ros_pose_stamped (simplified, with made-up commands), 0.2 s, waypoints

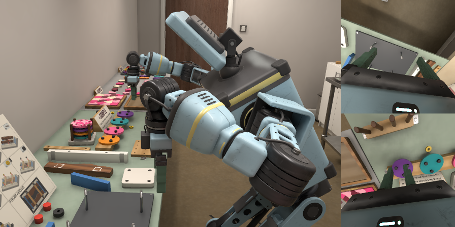R 476 -594 129, 0 -1 -100, 14 99 -1, 28. L 401 384 202, 0 0 -100, 0 100 0, 110. Base. Camera 448 1102 604, -10 -94 -32, -100 10 2
right_pose: {position: {x: 0.4755, y: -0.5941, z: 0.1289}, orientation: {x: -0.072, y: -0.997, z: 0.003, w: 0.002}}
right_gripper: {position: 0.0277}
left_pose: {position: {x: 0.4008, y: 0.3838, z: 0.2022}, orientation: {x: 0.000, y: -1.000, z: -0.002, w: 0.000}}
left_gripper: {position: 0.1100}
base: {forward: 0.0000, left: 0.0000, turn_left: 0.000}

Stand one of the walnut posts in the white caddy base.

right_pose: {position: {x: 0.3991, y: -0.5435, z: 0.1347}, orientation: {x: -0.069, y: -0.998, z: -0.001, w: -0.001}}
left_pose: {position: {x: 0.4004, y: 0.3835, z: 0.2020}, orientation: {x: 0.000, y: -1.000, z: 0.000, w: 0.000}}
base: {forward: 0.0008, left: 0.0006, turn_left: 0.000}
